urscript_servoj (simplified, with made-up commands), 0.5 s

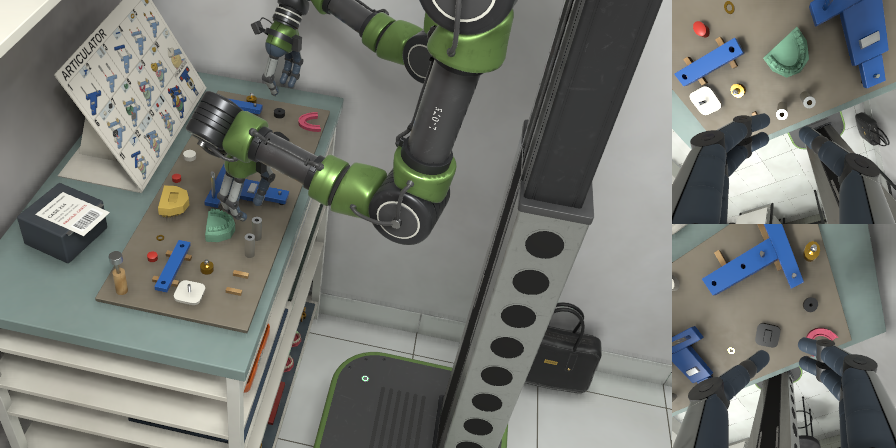R joints 26 1 100 41 -103 92, 462 -330 1003, 0 0 -100, -34 -94 0, 31, tips 0 -25 145, 12 24 147, -12 24 147. L joints -13 -1 101 40 -109 84, 415 73 995, -1 1 -100, -50 -87 0, 32, tips 0 25 146, 12 -24 147, -12 -24 147. Torso joints 831. Base. Camera 100 1089 1947, 10 -72 -68, -97 -21 8
right: servoj([0.4585, 0.0261, 1.7458, 0.7143, -1.7930, 1.6099])
right: rq_move(192)
right: set_thumb([0.000, -0.025, 0.145])
right: set_index([0.012, 0.024, 0.147])
right: set_middle([-0.012, 0.024, 0.147])
left: servoj([-0.2295, -0.0196, 1.7691, 0.7014, -1.8966, 1.4598])
left: rq_move(191)
left: set_thumb([0.000, 0.025, 0.146])
left: set_index([0.012, -0.024, 0.147])
left: set_middle([-0.012, -0.024, 0.147])
set_torso([0.831])
set_base([0.000, 0.000, 0.0000])

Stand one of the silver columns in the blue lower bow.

right: servoj([0.4544, 0.0364, 1.7286, 0.7120, -1.7879, 1.6101])
right: rq_move(190)
right: set_thumb([0.000, -0.025, 0.146])
left: servoj([-0.2278, -0.0091, 1.7531, 0.7016, -1.8952, 1.4570])
left: rq_move(190)
set_base([-0.002, 0.000, 0.0006])
